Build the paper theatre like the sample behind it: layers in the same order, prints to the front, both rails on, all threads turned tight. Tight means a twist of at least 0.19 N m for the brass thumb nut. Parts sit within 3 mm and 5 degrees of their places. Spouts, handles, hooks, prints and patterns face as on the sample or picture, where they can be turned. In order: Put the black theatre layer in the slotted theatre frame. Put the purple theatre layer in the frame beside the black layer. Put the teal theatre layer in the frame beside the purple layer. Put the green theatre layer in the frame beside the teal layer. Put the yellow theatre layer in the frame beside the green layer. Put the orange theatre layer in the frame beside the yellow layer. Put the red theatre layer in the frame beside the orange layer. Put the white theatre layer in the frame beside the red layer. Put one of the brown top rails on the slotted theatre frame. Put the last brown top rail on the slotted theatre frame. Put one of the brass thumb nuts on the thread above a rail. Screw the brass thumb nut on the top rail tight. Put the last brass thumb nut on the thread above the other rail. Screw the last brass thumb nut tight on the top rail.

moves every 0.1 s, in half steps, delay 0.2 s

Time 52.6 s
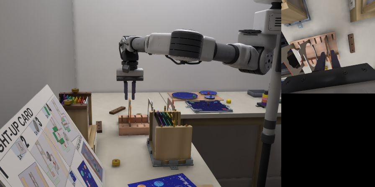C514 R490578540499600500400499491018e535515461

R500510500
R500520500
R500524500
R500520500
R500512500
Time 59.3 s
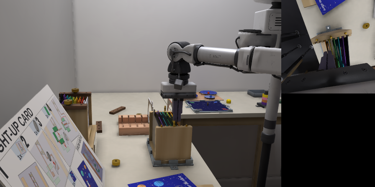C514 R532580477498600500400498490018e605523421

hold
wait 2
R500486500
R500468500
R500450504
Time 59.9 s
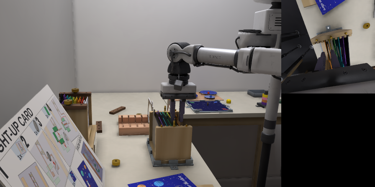C514 R532580477499600500400499491018e605523421

R501440513
R503454547
R505476581
R506494599
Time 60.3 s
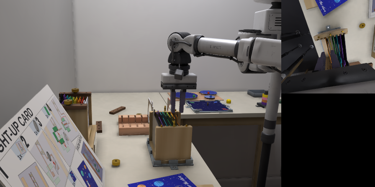C514 R532569479498600500400498490018e602517422

R507502601
R507504601
R505504602
R507506601
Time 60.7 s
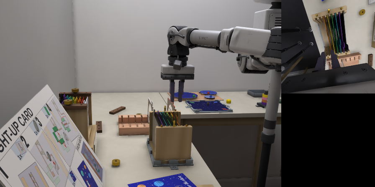C514 R534568500498600500400498491018e583511427

R506506599
R506508599
R505512597
R504520584
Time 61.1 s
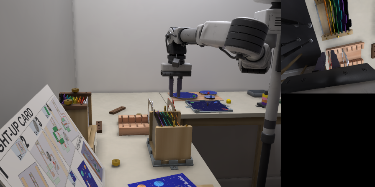C514 R535569523499600500400499491018e561506438

R504528568
R503534543
R501534518
R500522504
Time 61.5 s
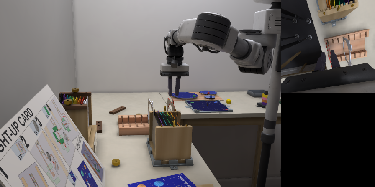C514 R536574540499600500400499491018e546505451

R500508500
hold
hold
hold
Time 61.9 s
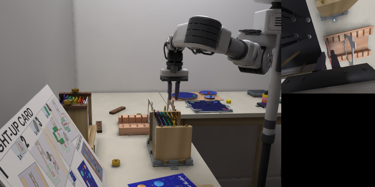C514 R536578541499600501400499491018e545506451

R499510498
R497520499
R498524501
R500520500
R502512499
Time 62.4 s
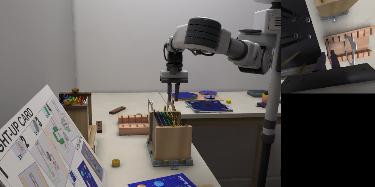C514 R536581541499600501400499491018e544508451

hold
hold
R500500500500500500482
hold
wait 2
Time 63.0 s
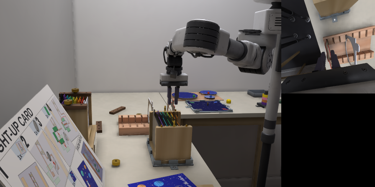C514 R536583541499600501400499491018e544508451

hold
hold
R500498500
R500486500
R500470500
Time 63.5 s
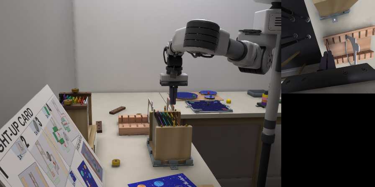C514 R536583541499600501400499491001e544508451

R498448501
R498430501
R500412500
R500402500
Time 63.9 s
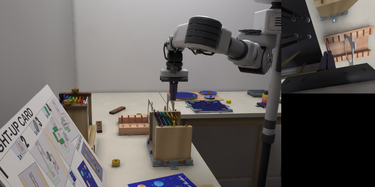C514 R536574541499600501400499491001e547504451

R500398500
R501400497e508484502
R499410475e517500485
R498426447
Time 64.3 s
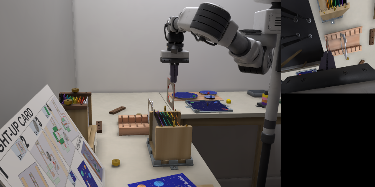C514 R536550540498600501400499491001e550497450

R501450420499500498500
R500474404
R499490398e583530436
R501498397e601510443
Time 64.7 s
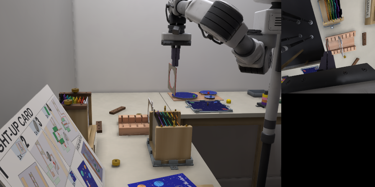C514 R536539528499600501400499491001e562500440

R501502397e613498451
R501502397e617490462
R501502397e606502471
R499500398e601500478
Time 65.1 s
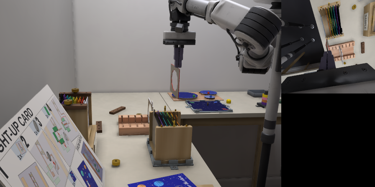C514 R536539502499600500400499491001e585502429

R500502400e592502486
R500506404e586492495
R499524426e563502497
R499538452e536516494
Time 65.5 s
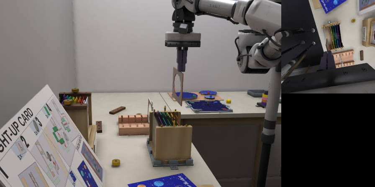C514 R536539480499600500400499491001e606502425

R500544477
R500538493
R500524500
hold
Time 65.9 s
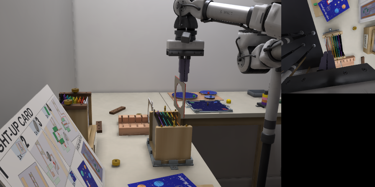C514 R536547473499600500400499491001e611506424

R498502501
hold
hold
hold
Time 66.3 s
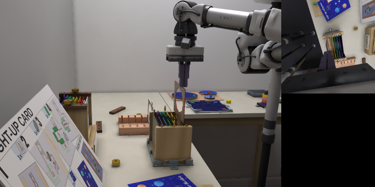C514 R536549474499600500400499491001e611506424

R502508499
R502516499
R500520500
R500524500
R500540500
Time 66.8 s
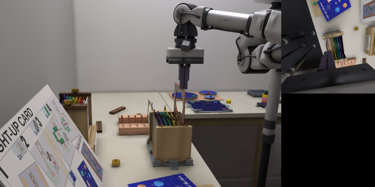C514 R536552473499600499400499491001e611508424

R500558500
R498574501
R497584499
R500580500
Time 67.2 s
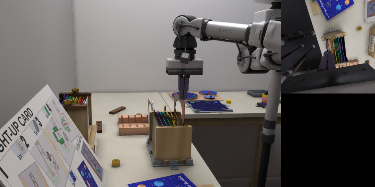C514 R536564473499600499400499491001e611514422

R500566500501500502500
R500546500
R500528500
R500514500
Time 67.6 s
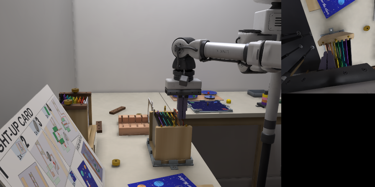C514 R536579473499600500400499491001e611521421

hold
hold
R500502500500500500517
hold
hold
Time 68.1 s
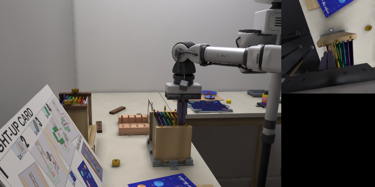C514 R536580473498600500400498491001e611522421

hold
hold
hold
hold
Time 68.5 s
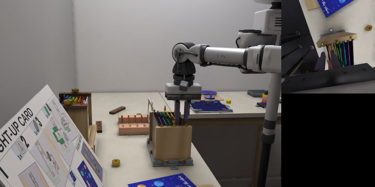C514 R536580473498600500400498491018e611522421

hold
R500486500
R500468500
R498448504
R495440515
R483454545
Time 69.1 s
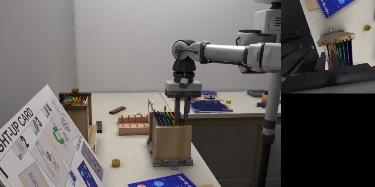C514 R536576474498600500400498491018e611518422

R472476578
R465494593
R465502596
R465506596
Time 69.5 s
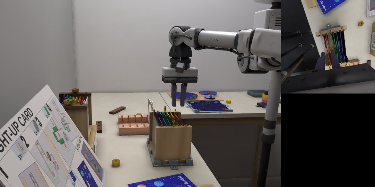C514 R531567486498600500400498491018e595512424

R465506596
R463506597
R465506596
R465506596
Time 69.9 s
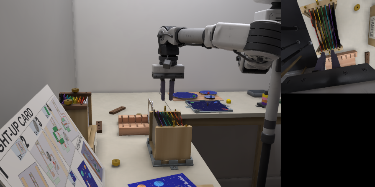C514 R523568509499600500400499491018e571508432

R467510592
R470520581
R477530566
R485534542
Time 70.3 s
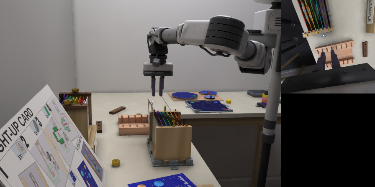C514 R515571529499600500400499491018e551507446

R493532519
R499522505
hold
hold
